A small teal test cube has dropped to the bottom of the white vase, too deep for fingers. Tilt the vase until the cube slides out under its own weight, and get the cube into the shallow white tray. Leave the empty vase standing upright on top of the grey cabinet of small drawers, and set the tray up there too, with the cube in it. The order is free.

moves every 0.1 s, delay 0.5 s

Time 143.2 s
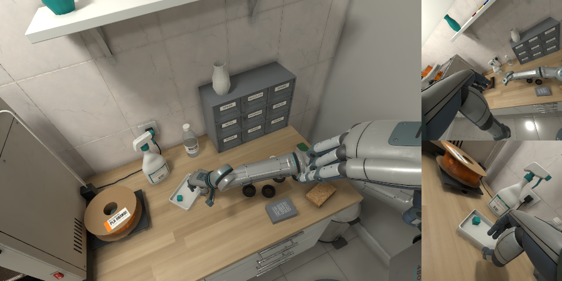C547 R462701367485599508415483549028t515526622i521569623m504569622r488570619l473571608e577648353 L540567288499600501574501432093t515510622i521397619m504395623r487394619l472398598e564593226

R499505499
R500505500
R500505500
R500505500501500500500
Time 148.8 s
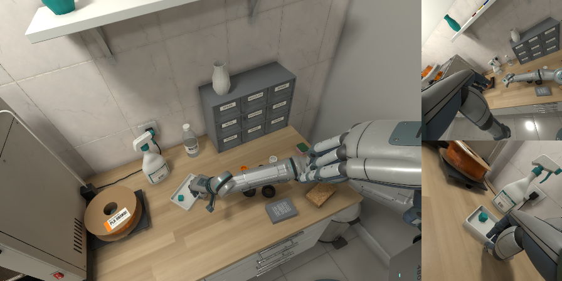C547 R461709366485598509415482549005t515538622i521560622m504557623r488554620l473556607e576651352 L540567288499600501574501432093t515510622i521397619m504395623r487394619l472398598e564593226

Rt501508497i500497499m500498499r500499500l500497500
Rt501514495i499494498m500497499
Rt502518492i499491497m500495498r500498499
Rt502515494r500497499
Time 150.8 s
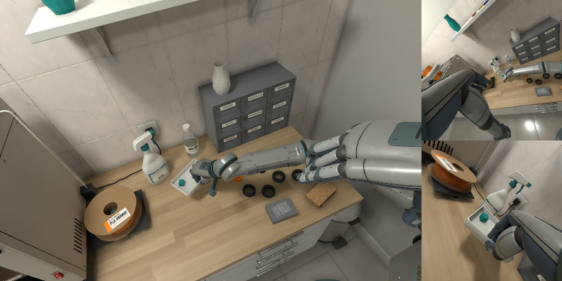C547 R468685370485598510417482553000t515541621i520555621m504555622r487553619l473553607e583638357 L540567288500600501574501432093t515510622i521397619m504395623r487394619l472398598e564593226

R538471522500507499500
R539472522500507499500
R540472522500507499500
R540473523500507500500
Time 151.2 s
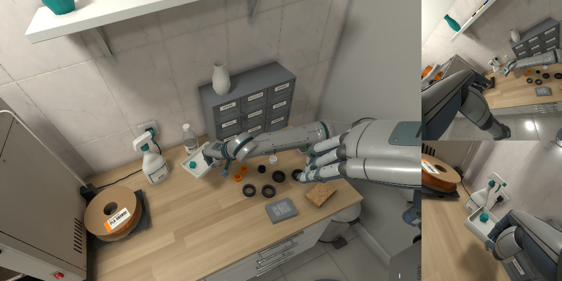C547 R482668377486598511422482560000t515541621i520555621m504555622r487553619l473553607e596628364 L540567288500600501574501432093t515510622i521397619m504395623r487394619l472398598e564593226

R540474524500507500500e530498509
R539475524500507499500e527500508
R538475526500507499500e525499505
R538474527500507499500t500513495e524500504
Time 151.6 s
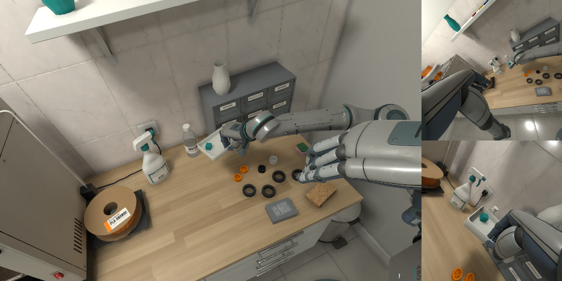C547 R499656387487598512428482567000t515541621i520555621m504555622r487553619l473553607e610623369 L540567288500600501574501432093t515510622i521397619m504395623r487394619l472398598e564593226

R538475528500507499500
R537476530500507500500
R535478532500507500500
R533478534500506500500
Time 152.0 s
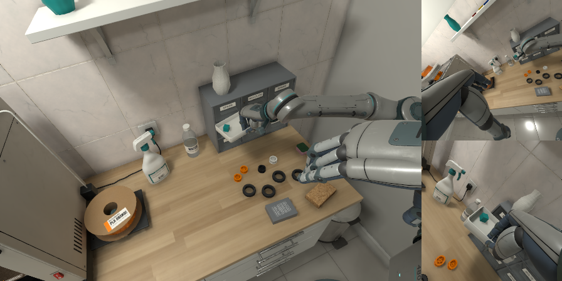C547 R516644396489598513436482574000t515541621i520555621m504555622r487553619l473553607e624621372 L540567288500600501574501432093t515510622i521397619m504395623r487394619l472398598e564593226

R530480538500506499500e507504502
R527483542501506499500
R520489546501505500500
R513493549500504500500
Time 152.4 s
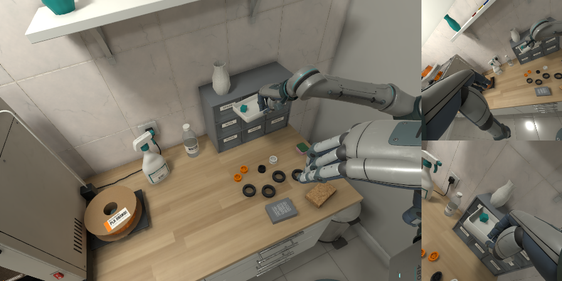C547 R533634408490598514444483581000t515541621i520555621m504555622r487553619l473553607e634621374 L540567288500600501574501432093t515510622i521397619m504395623r487394619l472398598e564593226

R507498552500503500500
R502501551501503500500
R500506547
R499509540
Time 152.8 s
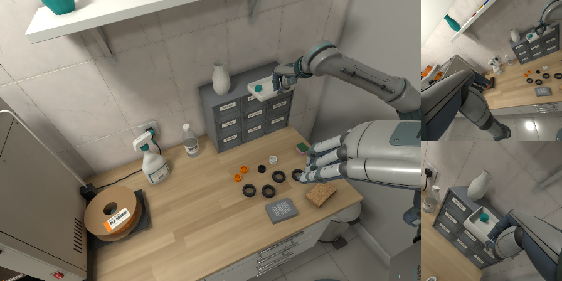C547 R547625425492599515451483586000t515541621i520555621m504555622r487553619l473553607e638623375 L540567288500600501574501432093t515510622i521397619m504395623r487394619l472398598e564593226

R498515527
R497518516
R498512507
hold
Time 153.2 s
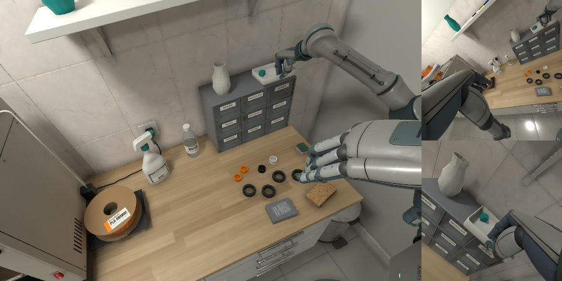C547 R551624446493599515455484588000t515541621i520555621m504555622r487553619l473553607e629622374 L540567288499600501574501432093t515510622i521397619m504395623r487394619l472398598e564593226

hold
hold
R500501500
R500503501
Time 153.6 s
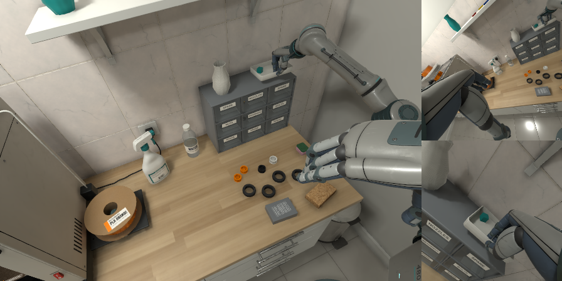C547 R551629459493599515456483588000t515541621i520555621m504555622r487553619l473553607e619625374 L540567288499600501574501432093t515510622i521397619m504395623r487394619l472398598e564593226

R500504500
R500504500
R500503500
R500503500
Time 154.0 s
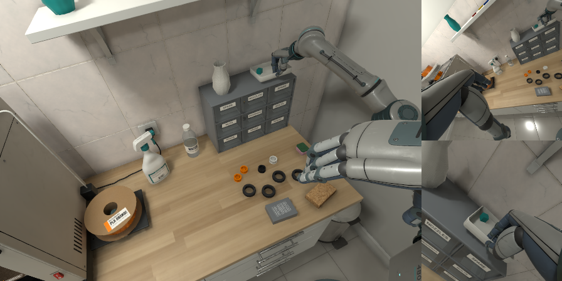C547 R551631460493598516456483588000t515541621i520555621m504555622r487553619l473553607e620626374 L540567288499600501574501432093t515510622i521397619m504395623r487394619l472398598e564593226

R500504499e504505504
R500504500
R500504501
R499504500
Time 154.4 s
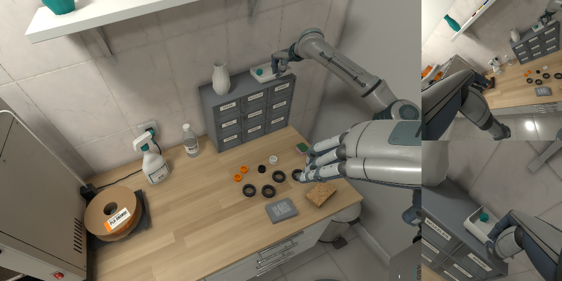C547 R551632460493598516456483588000t515541621i520555621m504555622r487553619l473553607e621626375 L540567288500600501574501432093t515510622i521397619m504395623r487394619l472398598e564593226

R500504499
R500504499
R500500501
hold
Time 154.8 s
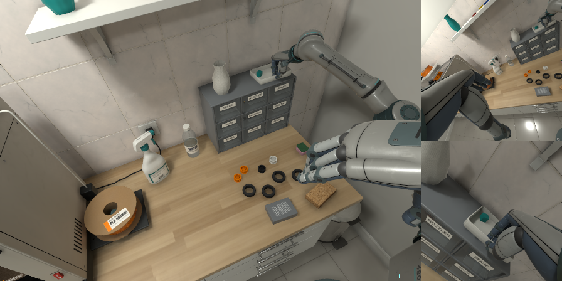C547 R551634460492598516456483588000t515541621i520555621m504555622r487553619l473553607e623628376 L540567288500600501574501432093t515510622i521397619m504395623r487394619l472398598e564593226

hold
hold
hold
R500500500
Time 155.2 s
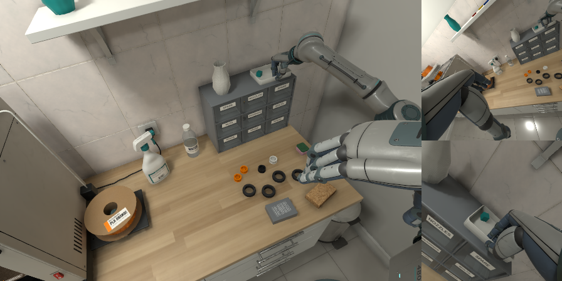C547 R551635459492598516456482588000t515542621i520555621m504555622r487553619l473553607e624628376 L540567288499600501574501432093t515510622i521397619m504395623r487394619l472398598e564593226

Rt500508496i500491497
Rt500502499i500498499m500499500r500499500
Rt500499500i500501500m500501500r500501500l500501500
Rt500497500i500504500m500504500r500504500l500504501
Rt500494500i500506501m500507500r500503499l500507501
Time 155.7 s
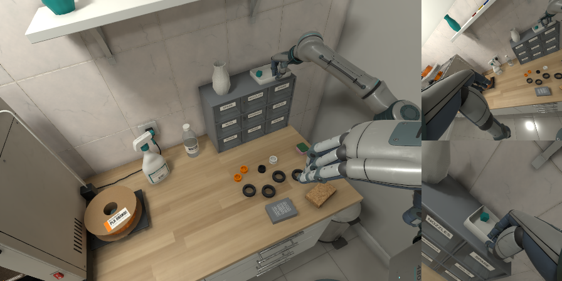C547 R551635460492598516456483588000t515541621i520555621m504555622r487553619l473553607e623628376 L540567288499600501574501432093t515510622i521397619m504395623r487394619l472398598e564593226

Rt500490500i500511501m500508500r500508500l500511501
Ri501508502m500506501r500509500l500508500
Rt500495501i501503501m500504501
Rl500504500
hold
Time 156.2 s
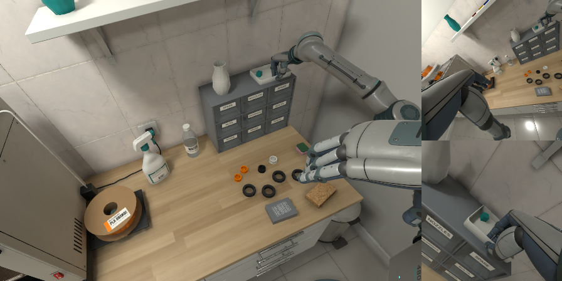C547 R551635460493598516456483588003t515539621i520558621m504557622r487555619l473555607e623628376 L540567288499600501574501432093t515510622i521397619m504395623r487394619l472398598e564593226

hold
R501490498t500495500i500505500m500505500r500506500l500506500
R503479495
R507474488
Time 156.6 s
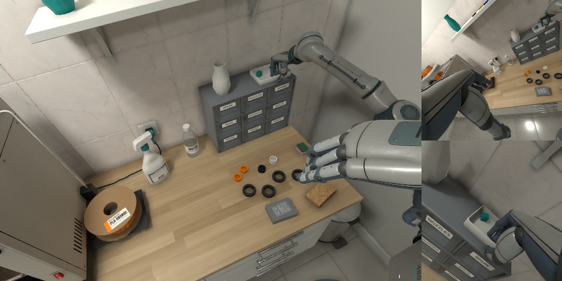C547 R551635460492598516456483588020t515530622i521566623m504564623r487564619l473564608e623628376 L540567288499600501574501432093t515510622i521397619m504395623r487394619l472398598e564593226

R512475480m500502500
R518480471
R522485465
R522490464e539504504
R520494466e532507504
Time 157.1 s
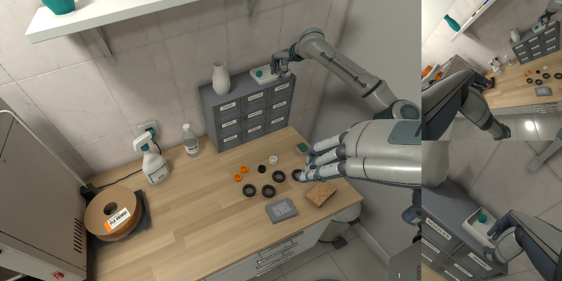C547 R551631459492598516456483588026t514527622i521568623m504568623r487569619l473571608e622626375 L540567288499600501574501432093t515510622i521397619m504395623r487394619l472398598e564593226

R517496471e525506502
R514497477e518505500
R508498487
hold
